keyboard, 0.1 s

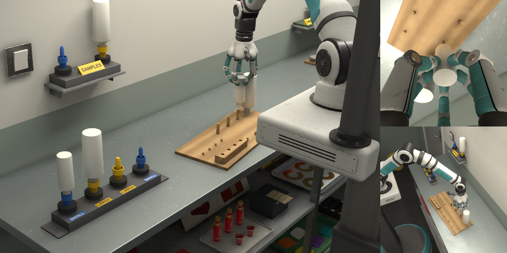R 206 699 1895, 0 100 0, -66 0 76, 32, tips 0 -21 146, 22 -7 146, 15 21 146, -14 21 146, -21 -7 146. Base. Camera 865, 2 42 91, 100 -4 0

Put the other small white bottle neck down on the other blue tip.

> a6 r21 s9 x15 thumb 0 2 -1 index -2 1 -1 middle -2 -1 -1 ring 1 -2 -2 little 2 1 -1
